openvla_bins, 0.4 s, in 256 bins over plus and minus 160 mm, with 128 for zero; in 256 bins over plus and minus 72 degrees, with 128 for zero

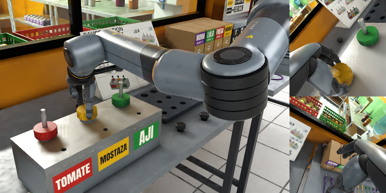R 346 -502 1258, -2 91 42, -49 -38 79, 96, tips 17 -13 122, 29 106 123, 6 107 125, -18 107 121. L -164 33 821, -2 90 43, 36 41 -84, 48, tips 17 -15 124, 27 -80 124, 6 -79 124, -14 -42 56. Base. Camera 543, 3 -90 -43

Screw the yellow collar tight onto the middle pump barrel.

128 128 128 128 128 128 255 128 128 128 128 128 128 128 128 128 128 128 128 128 128 128 126 204 164 89 128 128 128 128 128 128 128 128 128 128 128 128 128 128 128
